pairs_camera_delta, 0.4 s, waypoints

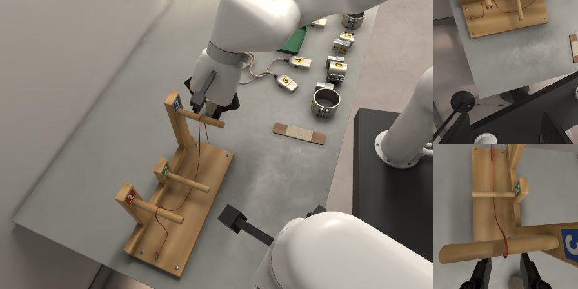R -23 -82 780, -26 71 66, -89 -45 13, 40. L 99 176 490, 4 33 94, 58 -77 25, 89. Camera 816, -7 -50 -86

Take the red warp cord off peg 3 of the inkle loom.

R: position x=-3 y=+13 z=+6 rotation rx=+0.0 ry=-0.1 rz=+0.1 | L: position x=+0 y=+0 z=+0
